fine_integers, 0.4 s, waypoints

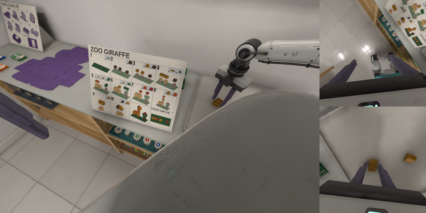R 272 -537 35, 0 0 -100, -100 2 0, 45. L 346 138 295, 0 0 -100, 0 -100 0, 128. Base. Head -37 52. Camera 130 -46 499, 49 -37 -78, -60 -80 0
27242,-53689,3517,-22017,22376,9,4534,34599,13844,29460,31410,-5,-12,12800,0,0,0,-6481,9016

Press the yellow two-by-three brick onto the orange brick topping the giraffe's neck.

27255,-53669,2546,-22006,22374,0,4534,34600,13846,29456,31411,-5,-14,12800,-2,1,0,-6468,9014
